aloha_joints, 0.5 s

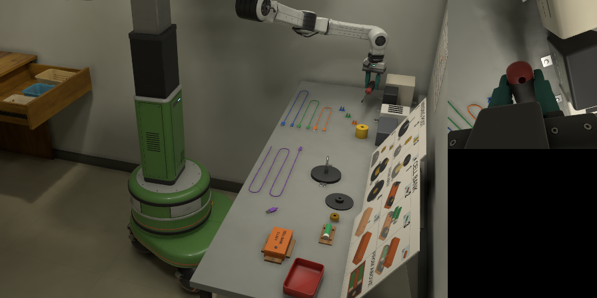R joints -69 67 84 53 -68 -81 -61, 811 364 104, 1 1 -100, 97 -24 0, 33. Torso joints 532. Base. Camera 750 -1864 1008, -24 83 -50, 96 27 -1
[-1.199, 1.173, 1.464, 0.927, -1.181, -1.408, -1.071, 0.35, 0.532, 0.000, 0.000, 0.000]

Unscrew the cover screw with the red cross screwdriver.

[-1.232, 1.253, 1.442, 1.029, -1.231, -1.512, -1.120, 0.00, 0.532, 0.000, 0.000, 0.000]
